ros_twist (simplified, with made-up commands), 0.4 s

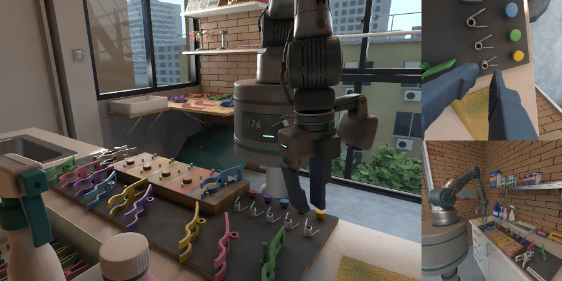R 479 278 83, -9 5 -99, -83 54 10, 22. Base. Camera 967 414 347, -76 -58 -28, -60 80 -3

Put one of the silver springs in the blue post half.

twist: {linear: {x: 0.005, y: 0.017, z: -0.038}, angular: {x: 0.00, y: 0.00, z: 0.10}}
gripper: {position: 0.022}
cmd_vel: {linear: {x: 0.000, y: 0.000}, angular: {z: 0.000}}
